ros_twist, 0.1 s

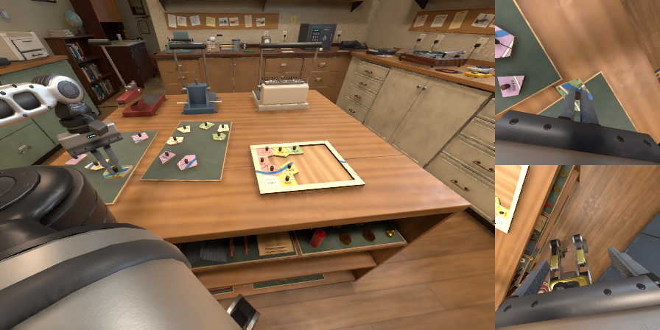R 305 -153 331, 0 0 -100, 0 -100 0, 110. L 145 574 82, -1 -13 -99, -100 7 0, 10. Base. Head 38 41. Camera 106 52 400, 59 47 -66, 62 -78 0

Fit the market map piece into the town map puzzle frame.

right_twist: {linear: {x: 0.000, y: 0.000, z: 0.000}, angular: {x: 0.00, y: 0.00, z: 0.00}}
right_gripper: {position: 0.110}
left_twist: {linear: {x: 0.218, y: -0.185, z: -0.001}, angular: {x: -0.01, y: -0.02, z: 0.08}}
left_gripper: {position: 0.000}
cmd_vel: {linear: {x: 0.000, y: 0.000}, angular: {z: 0.00}}
head: {pan: 0.00, tilt: 0.00}
